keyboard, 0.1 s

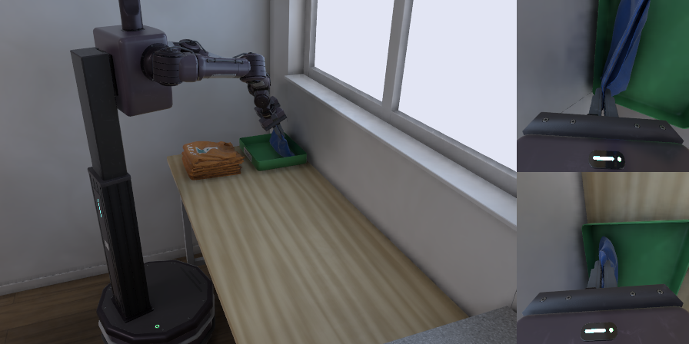R 96 765 1865, 42 89 16, -83 45 -32, 4. L 74 764 2026, 42 89 17, -84 45 -31, 4. Base. Camera 892, -1 45 89, 100 1 0

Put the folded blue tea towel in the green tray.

R> a5 f9 s2 j1 x4 L> a9 f9 s3 j1 x2
